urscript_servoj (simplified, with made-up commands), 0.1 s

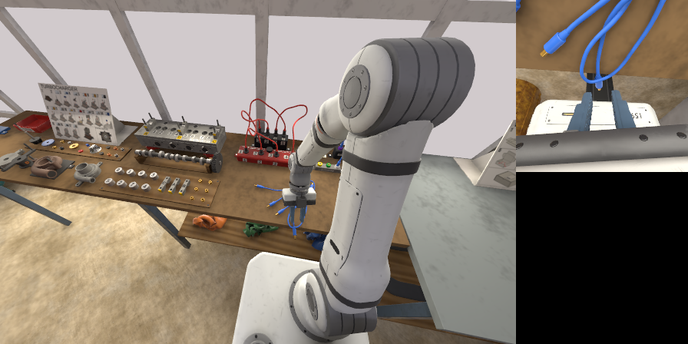R joints -15 20 136 1 52 2, 305 68 58, -45 -11 -89, 22 -97 1, 26. Torso joints 495. Base. Head 10 50. Camera 0 164 672, 63 11 -77, 17 -98 0
servoj([-0.2591, 0.3462, 2.3737, 0.0123, 0.9036, 0.0267])
rq_move(195)
set_torso([0.495])
set_base([0.000, 0.000, 0.0000])
set_head([0.1750, 0.8723])

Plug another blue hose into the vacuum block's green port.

servoj([-0.2615, 0.3840, 2.3795, 0.0317, 0.8808, 0.0234])
set_head([0.1734, 0.8723])
